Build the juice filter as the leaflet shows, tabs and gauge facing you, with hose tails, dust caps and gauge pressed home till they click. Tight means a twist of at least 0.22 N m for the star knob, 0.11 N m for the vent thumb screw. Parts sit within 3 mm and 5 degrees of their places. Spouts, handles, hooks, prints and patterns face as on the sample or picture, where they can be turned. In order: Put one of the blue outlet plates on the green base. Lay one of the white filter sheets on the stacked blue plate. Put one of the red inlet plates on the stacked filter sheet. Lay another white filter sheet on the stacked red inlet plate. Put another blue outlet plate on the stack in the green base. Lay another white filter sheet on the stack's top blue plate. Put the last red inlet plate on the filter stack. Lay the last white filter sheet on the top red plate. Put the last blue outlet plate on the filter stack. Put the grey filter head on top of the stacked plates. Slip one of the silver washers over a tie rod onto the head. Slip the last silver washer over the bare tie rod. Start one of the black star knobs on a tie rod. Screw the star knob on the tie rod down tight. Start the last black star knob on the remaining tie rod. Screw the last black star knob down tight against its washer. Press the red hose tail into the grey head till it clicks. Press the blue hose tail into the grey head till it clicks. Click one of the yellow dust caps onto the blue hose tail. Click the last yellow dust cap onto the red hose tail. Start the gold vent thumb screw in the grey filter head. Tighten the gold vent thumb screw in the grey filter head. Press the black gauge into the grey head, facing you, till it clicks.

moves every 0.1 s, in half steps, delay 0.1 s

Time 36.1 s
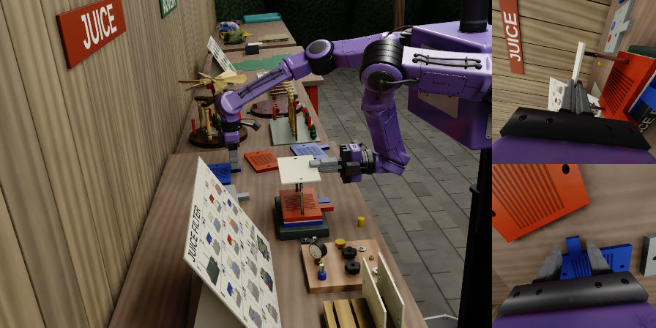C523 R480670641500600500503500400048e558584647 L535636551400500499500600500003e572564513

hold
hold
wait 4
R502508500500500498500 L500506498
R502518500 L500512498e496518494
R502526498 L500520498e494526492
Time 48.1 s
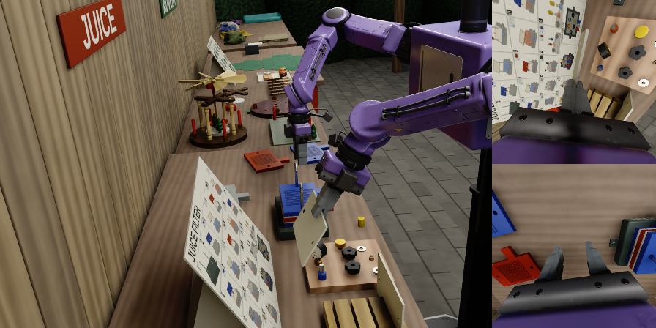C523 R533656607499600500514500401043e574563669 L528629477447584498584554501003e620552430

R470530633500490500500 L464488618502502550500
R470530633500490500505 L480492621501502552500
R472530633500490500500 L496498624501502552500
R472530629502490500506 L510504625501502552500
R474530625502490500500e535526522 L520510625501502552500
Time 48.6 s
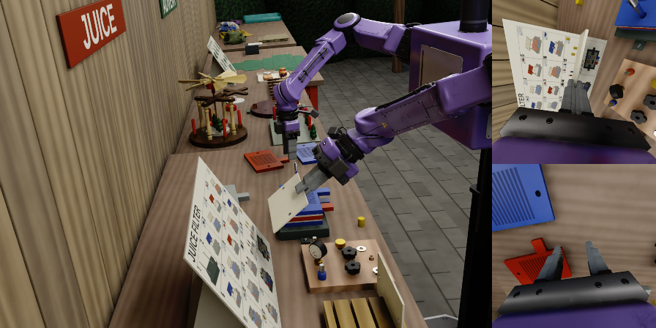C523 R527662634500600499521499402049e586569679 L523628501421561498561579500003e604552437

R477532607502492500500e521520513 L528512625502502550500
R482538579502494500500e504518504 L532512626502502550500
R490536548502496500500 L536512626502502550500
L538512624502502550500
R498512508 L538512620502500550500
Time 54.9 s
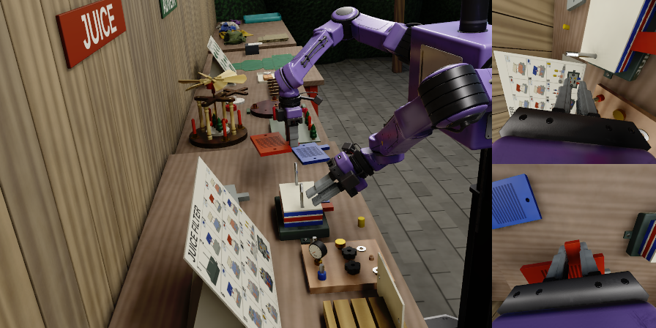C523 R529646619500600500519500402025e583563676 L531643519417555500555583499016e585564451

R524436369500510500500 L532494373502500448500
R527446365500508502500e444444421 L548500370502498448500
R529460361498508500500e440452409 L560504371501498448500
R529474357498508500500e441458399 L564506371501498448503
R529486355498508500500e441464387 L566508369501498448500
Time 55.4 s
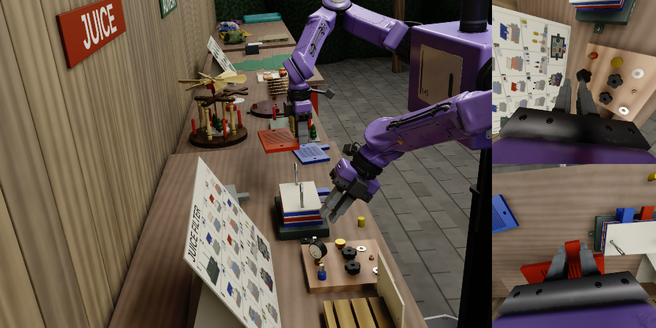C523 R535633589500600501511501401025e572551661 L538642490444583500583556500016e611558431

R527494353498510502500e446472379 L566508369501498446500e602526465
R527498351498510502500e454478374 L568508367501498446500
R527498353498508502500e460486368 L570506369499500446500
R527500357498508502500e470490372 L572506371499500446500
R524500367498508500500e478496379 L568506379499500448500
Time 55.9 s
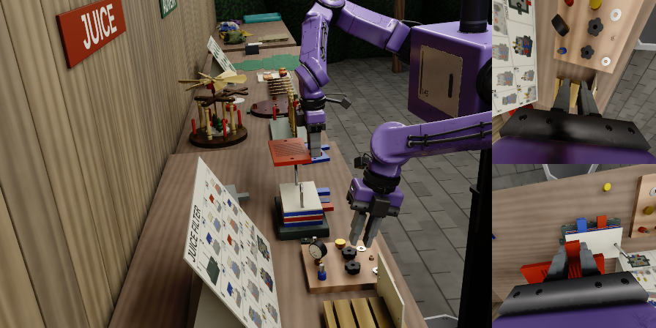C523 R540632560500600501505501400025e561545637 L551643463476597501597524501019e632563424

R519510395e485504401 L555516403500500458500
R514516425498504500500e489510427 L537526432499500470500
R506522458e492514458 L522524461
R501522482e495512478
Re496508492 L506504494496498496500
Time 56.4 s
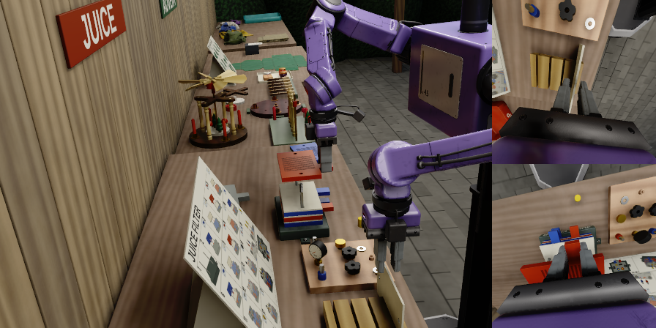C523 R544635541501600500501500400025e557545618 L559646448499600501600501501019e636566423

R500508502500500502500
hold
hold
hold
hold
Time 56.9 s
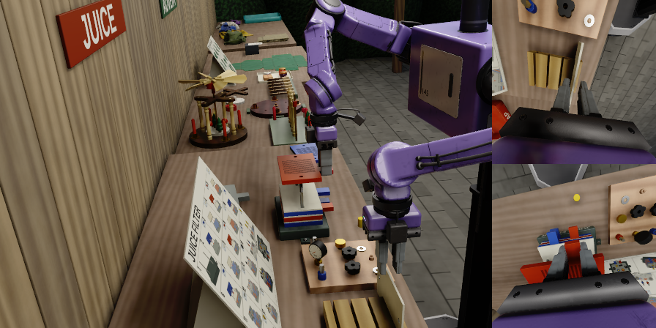C523 R544636541500600500501500400025e557546617 L560647447500600500600500501019e636565423

R500498500
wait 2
R500504500 L500514500
R500512500502502502500 L500526500
R500522502 L500536500
R498528502 L500536500
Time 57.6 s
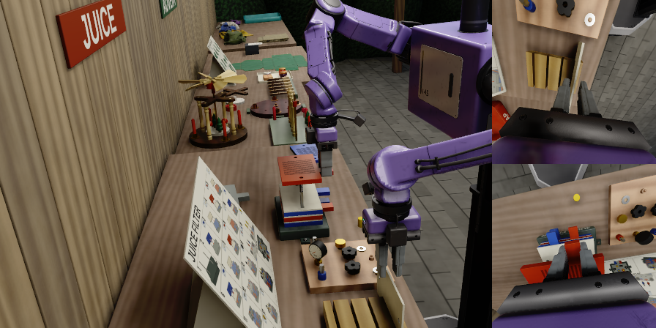C523 R544638541500600500501500400025e557547616 L560649447500600500600500501019e635565423

R498532502 L500526500
R498532500
R502526500e494516498
R502520500
hold
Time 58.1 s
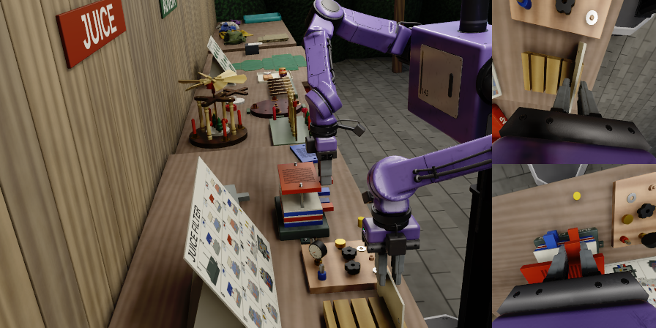C523 R544644541500600500500500400025e556549614 L560653447500600500600500502019e633565424

hold
hold
hold
R502514502 L500500500500500500481
R502530502
R500546500
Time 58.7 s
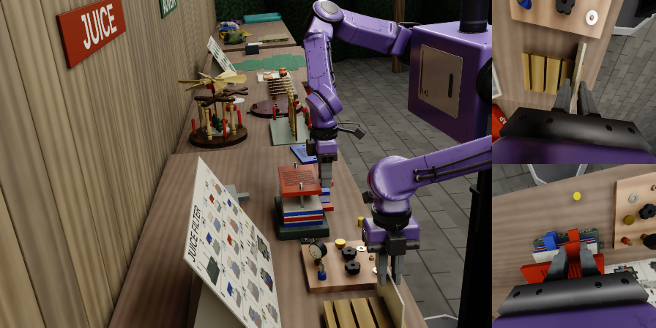C523 R544646541500600501500501400025e555551614 L560653447500600500600500502004e633565424

R500550500
R500544500e490530494
R500534500e492524498
Re496514500
R500508500
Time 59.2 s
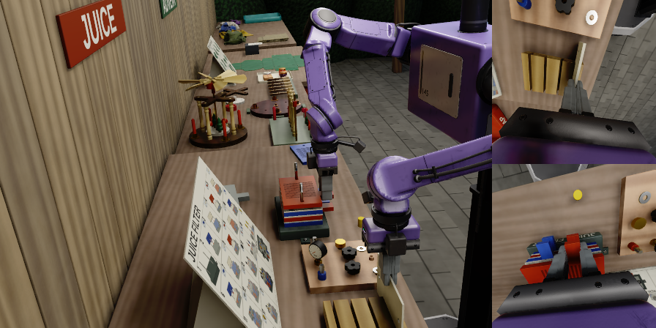C523 R544655541500600501500501400025e554556612 L560653447500600500600500501003e633565424

R500502500
L500500500500500502500
hold
hold
L500500500
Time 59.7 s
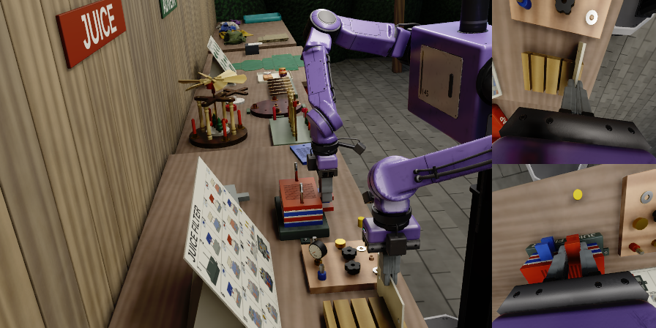C523 R544655541500600500500500400025e554556612 L560653447500600500600500501003e633565424

R500500500500500500513
hold
hold
hold
R502488502 L500488500
R504468502 L500468500
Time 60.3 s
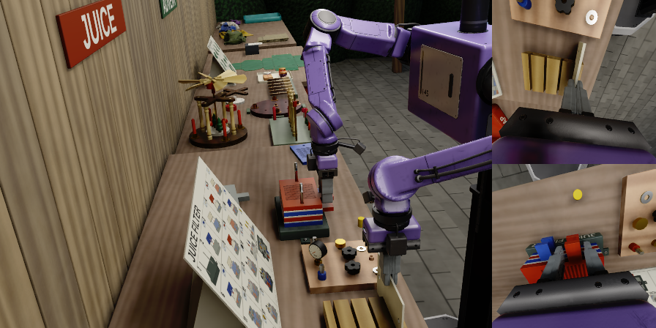C523 R544655541500600500500500400038e554556612 L560653447500600500600500501003e634565424

R507458520 L496440504500500502500
R509462555500498500500 L490414510500500504500
R510478591500496500500e512472587 L471408529499500514500
R508498619500494500500e513486609 L443420553501500528500
R508512633500494500503e518496619 L420440574500500538500
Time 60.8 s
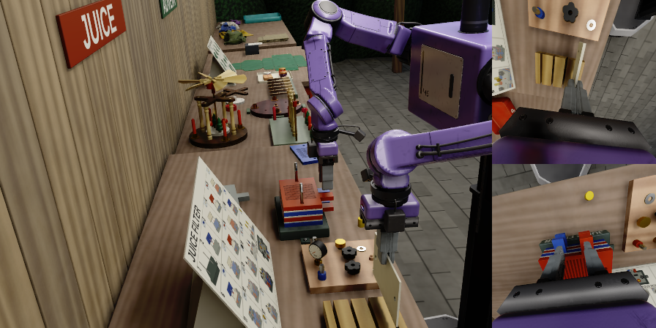C523 R545649550499600500502500400038e555551619 L557640449496600500600504501003e637565423

R507518639e526502621 L404454587500500546500
R507520639500496498500e536504624 L399462593500500550500
R509520637500494498500e544510624 L401464595502500550500
R509520637e554514625 L409466602502502552500
R509520639502494500500e564522623 L419470606501502552500
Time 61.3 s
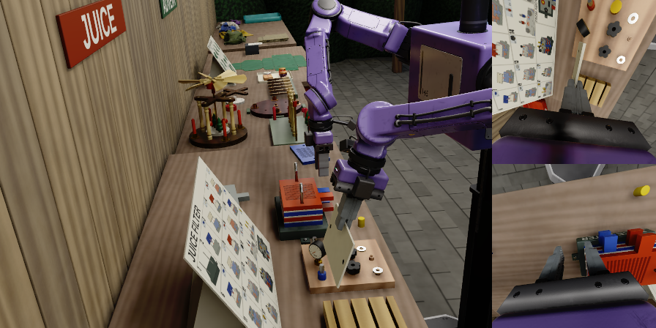C523 R547653578500600499506499400041e561551644 L538631466465594499594535502003e629557426

R509520641502494500503e576530622 L430476615501502552500
R511520641502494500500e588538620 L440480621502502550500
R515520641502494500500e604546619 L452484628502502550500
R517520639e619560614 L460488632500502550500
R521520637502494500500e635578605 L470492633502502550500
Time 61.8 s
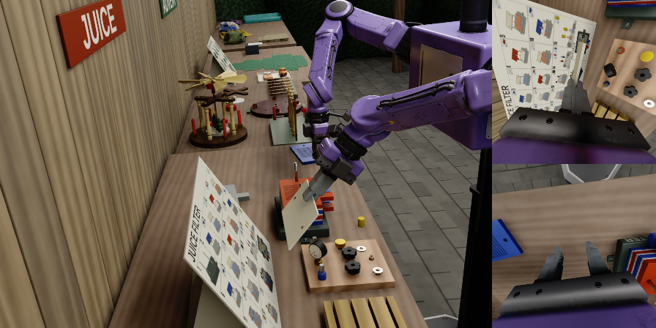C523 R549656606499600499509499400044e577557670 L525626489435576498576565501003e615552432

R522520631e652614593 L478494631502502550500
R526522625502494498503e675658573 L490498628502502548500
R528522625502494498500e684676541 L500502626502502550500
R530524630502494498500e682662509 L512506625502502550500
R531524640502494500500e663620484 L524514625502502550500
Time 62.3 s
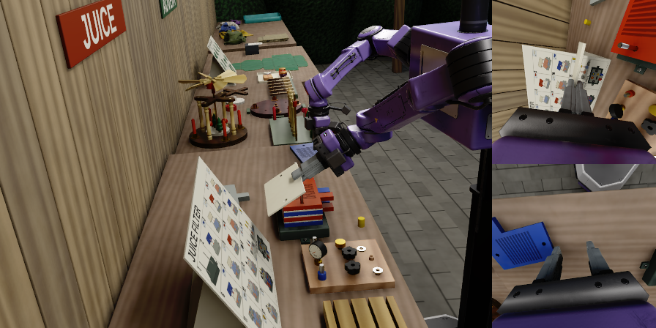C523 R553660632499600499514499401047e609582688 L522626515414550498550586500003e593552446

R531522644e641584473 L534518622502502550500
R533522646504496498500e618558470 L544522620502502550500
R533522644504496498503e594542468 L550524617502500550500
R531522638504494498500e576532470 L553524611500500548500
R528524622e555524475 L549526598500500542500
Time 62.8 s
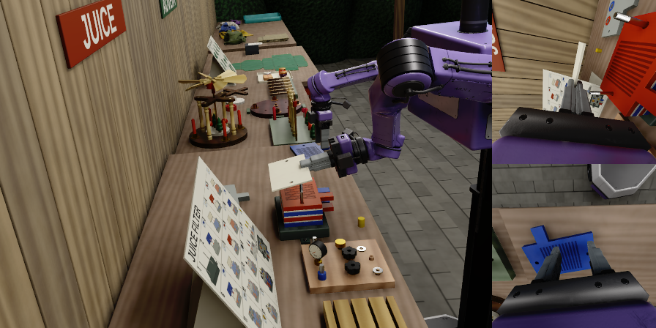C523 R559664660499600499517499401050e638601684 L529630539402517499517598500003e573557480

R522530593e535520480 L539528572501500530500
R515534561502498498500 L524530545501500518500e502542588
R507524530 L511528521e500540538
L504524504e498532510
Le498518500
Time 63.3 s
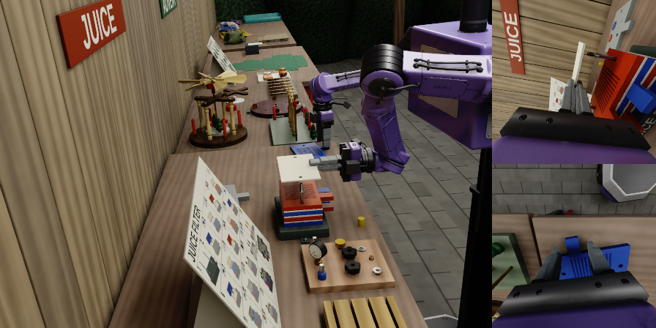C523 R562670675500600500519500402050e645606680 L535635551400500499500600500003e571565508

hold
hold
hold
L500500500
R500500500
hold
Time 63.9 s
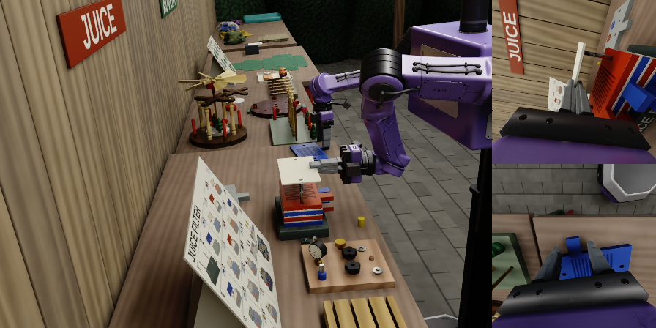C523 R562670675500600500519500402050e645606680 L535637551400500499500600500003e570567508

hold
L498500498
L498502498
hold
hold
hold
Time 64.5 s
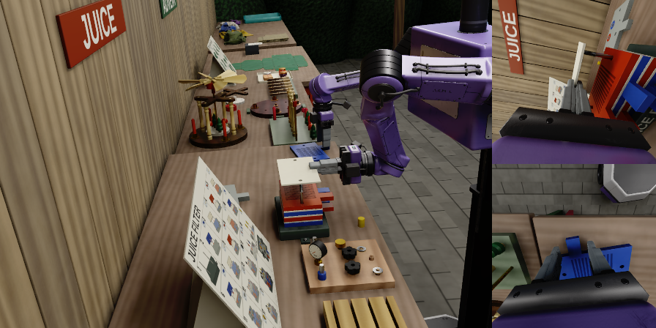C523 R562670675500600500519500402050e645606680 L535637551400500499500600500003e570567508

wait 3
R500508500 L502504500e498508496
R500518500500500502500 L504510500500500502500e496516494
R500526500 L504518500e496528494
R500526498 L504526500e496530496
R500520498 L502530500e496532494
L500530500e496534492
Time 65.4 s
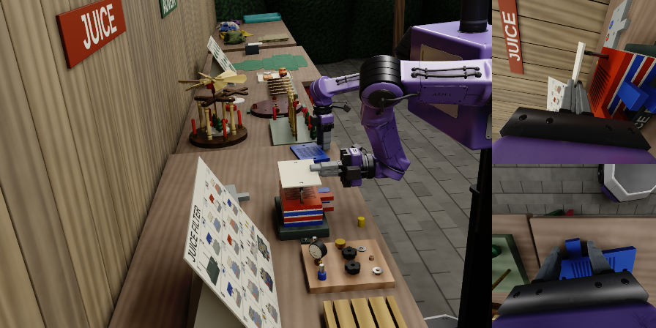C523 R562674675499600500519500402050e645607679 L535639551400499499499600500003e570571507

R500504500 L500526500e497532486
L500520500e498526490
Le498518490
hold
hold
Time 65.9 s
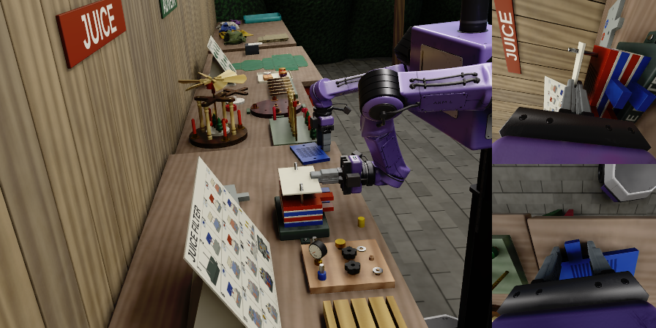C523 R562675675499600500519500402050e645607679 L535644551400499499499600500003e570577506

hold
hold
R500500500500500500460 L500504500500500496500
R500500500500500500460 L500510500500500490500
R500500500500500500461 L500514498501500484500
L500518498501502480500
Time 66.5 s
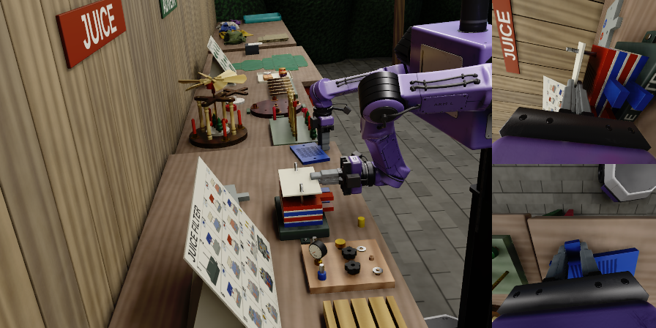C523 R562675675499600500519500402026e645607679 L535645551400500499500600500003e569578504

L500518498501502480500
L500516500501500484500
L500510500500500490500
hold
hold
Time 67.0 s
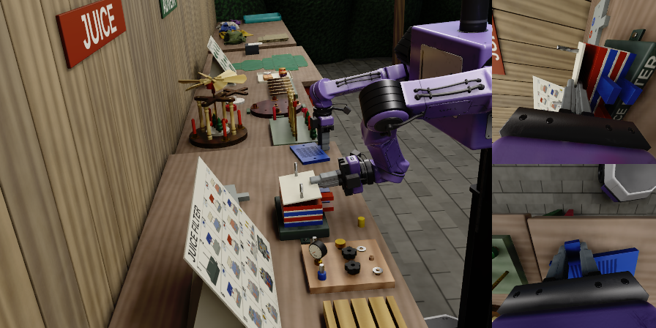C523 R562675675499600500519500402025e645607679 L535648551401513499513599500003e569580497

hold
L500500500500500500510
hold
hold
hold
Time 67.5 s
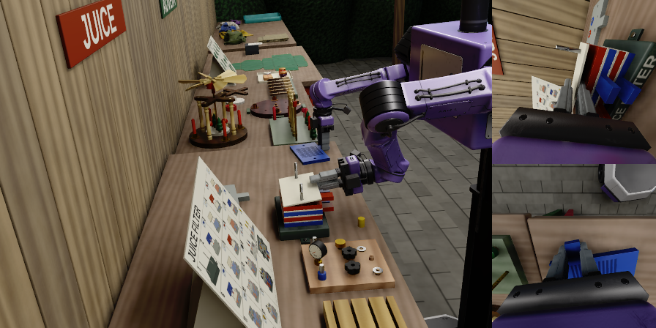C523 R562675675499600500519500402025e645607679 L535649551401514499514599500013e569581497

R500496498 L504500500
R500478498 L522498499
R498456492 L540496498500500498500
R488436465500502500500e487478515 L545492486498500492500
R477426433500504500500e469472523 L533490472499500482503
R467422404500504500500e449466530 L508488448499500470500
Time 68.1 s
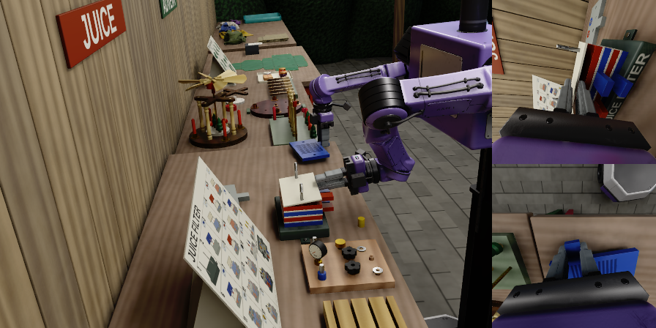C523 R562670674499600500519500402025e645605680 L540648551401515500515599500012e569579498

R461422388500504500500e430458533 L487488429500498460500
R458424382498506500500 L474486419500500454500
R460424380498506500500 L470484416502500452503
R460426382498506500500 L472482417502500450500
R462424382498506500500 L474480417502500450500
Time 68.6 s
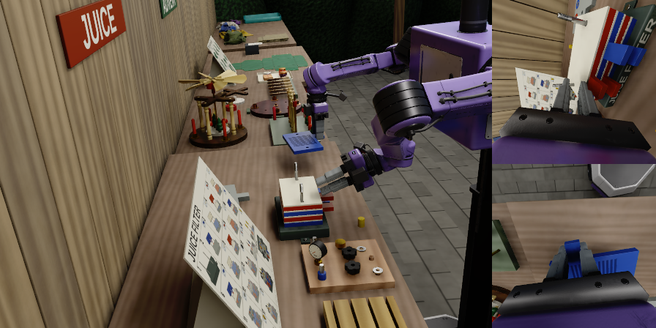C523 R554654653500600501515501401025e631596687 L538646537409541499541591499019e573575472

R460426382498506500500 L478480417502500450500
R460426380498506500500 L480478415502500450503
R462432376498506502500 L486476415502500448500
R468438370498506502500 L492472416502500448500
R474450365498506502500 L498470416503500448500e573474437
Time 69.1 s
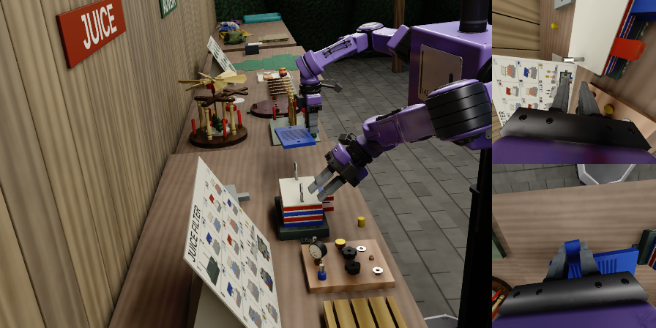C523 R546640629500600501511501401025e605576687 L533642520429570499570571500022e588568446

R481460361498506502500 L504468416500500450504e564478451
R489474357498506502500 L508466414500500450500
R495486354498506502500 L512466414501500448500
R501494352498506500500e401436389 L512468414503500448500
R503496352498506502500e410450382 L512474416503500448503
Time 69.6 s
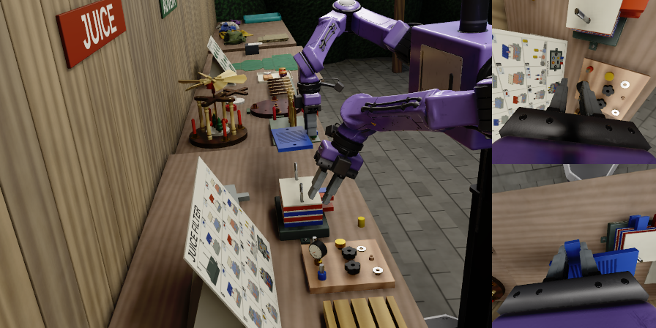C523 R542632601500600501507501400025e581555672 L534635502457590499590543501026e602563436

R503498352496506502500e420462376 L508484416502500450500
R503498352496506502500e430470372 L506494420502500452500
R503498356e442478373 L501502430500500458500
R502500368496504502500e454488380 L499504446500500466500
R501508394498504502500e465500404 L500504466
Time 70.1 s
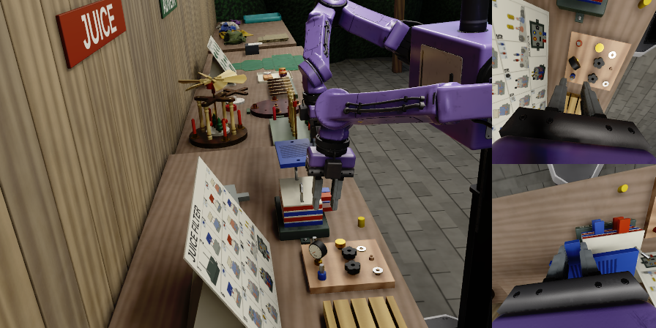C523 R543632572500600501503501400025e564546646 L535632486490600500600510501029e605561434

R500516426e475506431
R500520458e484510459
R499520482e491508482
hold
R498508500
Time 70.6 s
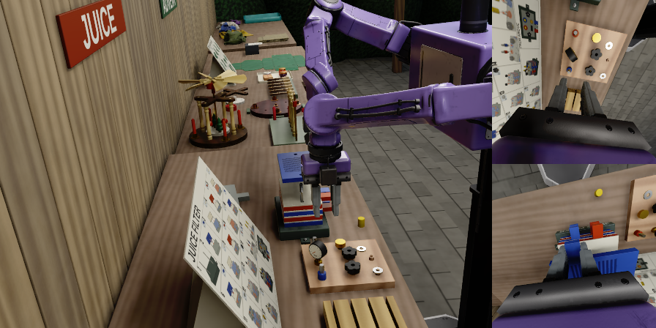C523 R544635557500600501501501400025e559547632 L535633481499600500600501501029e603560435

hold
hold
L500500500
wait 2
R500498500
hold
